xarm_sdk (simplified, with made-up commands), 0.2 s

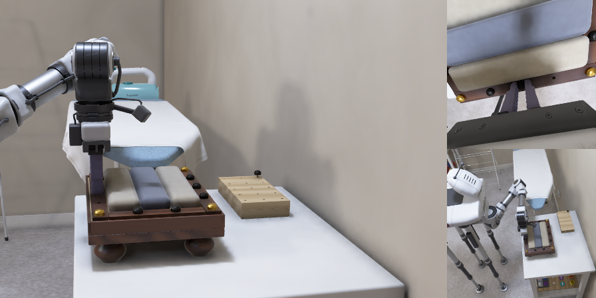R 490 -135 97, 1 0 -100, 0 -100 0, 15. Base. Camera 463 -1185 384, 24 95 -20, 97 -24 2
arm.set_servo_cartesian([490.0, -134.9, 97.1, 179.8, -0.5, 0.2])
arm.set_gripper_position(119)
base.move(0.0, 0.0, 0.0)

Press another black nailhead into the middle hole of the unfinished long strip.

arm.set_servo_cartesian([490.0, -135.0, 88.1, 179.9, -0.2, 0.1])
arm.set_gripper_position(0)
